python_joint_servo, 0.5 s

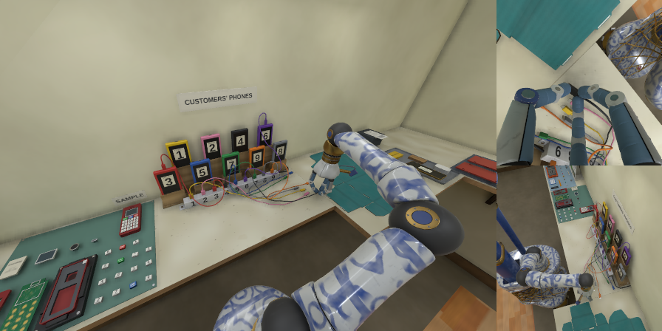R joints -79 -51 -91 83 -49 95 -123, 341 -372 37, -2 5 -100, -27 96 5, 10, tips 0 -22 145, 8 2 145, -8 2 145. Torso joints 293. Base. Head -26 35. Camera 19 112 515, 74 -36 -57, -44 -90 0
arm.servo_j([-1.379, -0.890, -1.585, 1.451, -0.851, 1.664, -2.140])
arm.gripper.move(0.010)
arm.move_thumb(0.000, -0.022, 0.145)
arm.move_index(0.008, 0.002, 0.145)
arm.move_middle(-0.008, 0.002, 0.145)
torso.move(0.293)
base.move(0.000, 0.000, 0.000)
head.move(-0.456, 0.607)

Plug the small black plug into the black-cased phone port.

arm.servo_j([-1.347, -0.851, -1.546, 1.424, -0.801, 1.670, -2.081])
arm.gripper.move(0.000)
arm.move_thumb(0.000, -0.011, 0.140)
arm.move_index(-0.008, -0.005, 0.134)
arm.move_middle(0.008, -0.005, 0.134)
